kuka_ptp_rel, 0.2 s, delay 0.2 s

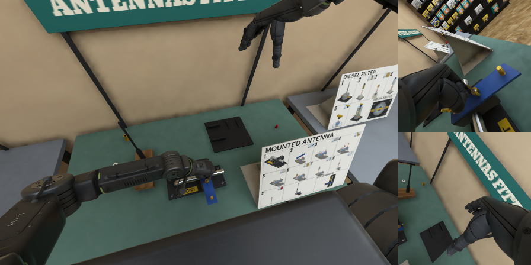R joints 141 71 -110 120 -77 72 -154, 440 -243 518, 0 1 -100, 91 42 0, 81, tips 13 -10 103, 18 89 104, 3 90 105, -11 90 102, -24 88 86. L joints 48 23 -93 105 52 -37 -7, 319 -104 99, 0 -16 -99, 0 99 -16, 0, tips 18 -37 67, 15 -38 104, 5 -37 63, -8 -34 55, -19 -33 50. Torso joints 911. Base. Head -14 55. Camera 124 -19 710, 56 -14 -82, -24 -97 0

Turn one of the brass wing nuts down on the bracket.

; hold
